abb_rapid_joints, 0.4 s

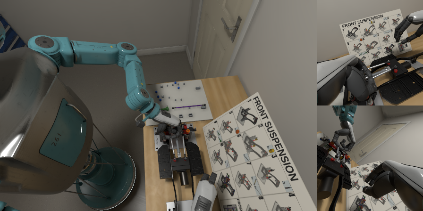R joints 49 19 -13 70 82 -68 -67, 631 -145 145, 35 45 -82, 29 79 55, 12, tips 15 33 124, 21 60 125, 4 60 125. L joints 69 30 -77 111 30 -72 100, 516 22 108, 7 -45 -89, -98 -18 1, 0, tips 18 -37 106, 19 -52 108, 7 -44 66. Torso joints 324. Base. Camera 507 -228 732, -7 55 -83, 100 4 -6
T_ROB_R: MoveAbsJ [49.2,19.0,-12.7,70.2,82.2,-67.6,-66.8], vmax, fine, tool0;
T_ROB_R: g_MoveTo 12.1;
T_ROB_R: Set_thumb [14.8,32.8,124.3];
T_ROB_R: Set_index [21.5,59.7,125.1];
T_ROB_R: Set_middle [4.1,60.1,125.0];
T_ROB_L: MoveAbsJ [69.1,30.2,-76.9,111.1,30.3,-72.4,100.0], vmax, fine, tool0;
T_ROB_L: g_MoveTo 0.0;
T_ROB_L: Set_thumb [18.0,-36.7,106.2];
T_ROB_L: Set_index [19.0,-52.3,107.8];
T_ROB_L: Set_middle [6.6,-43.5,66.2];
Set_torso [324.2];
Set_base [0.0,0.0,0.0];

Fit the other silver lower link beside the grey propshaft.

T_ROB_R: g_MoveTo 11.9;
T_ROB_R: Set_thumb [15.0,32.9,123.8];
T_ROB_R: Set_index [21.5,59.9,125.2];
T_ROB_R: Set_middle [4.1,60.3,125.1];
T_ROB_L: MoveAbsJ [68.6,30.2,-77.1,110.8,29.7,-71.9,100.0], vmax, fine, tool0;
T_ROB_L: g_MoveTo 0.4;
T_ROB_L: Set_thumb [17.5,-39.4,105.1];
T_ROB_L: Set_index [19.4,-49.0,105.9];
T_ROB_L: Set_middle [6.6,-43.6,66.2];
Set_base [-0.1,0.0,0.0];
